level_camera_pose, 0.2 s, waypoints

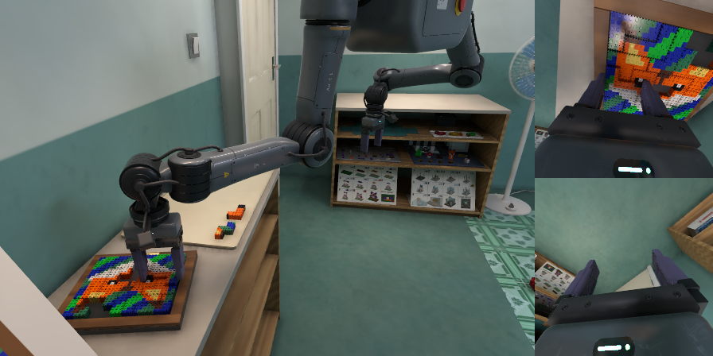R 419 451 1326, 0 100 0, -72 0 -69, 94. L -222 438 538, 0 100 0, -100 0 -4, 61. Base. Camera 481, -1 40 91, 100 2 0
R605613581500600500428500431094 L444610385500600500400500496061 B500500500

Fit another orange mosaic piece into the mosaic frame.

L445610384500600500400500496071
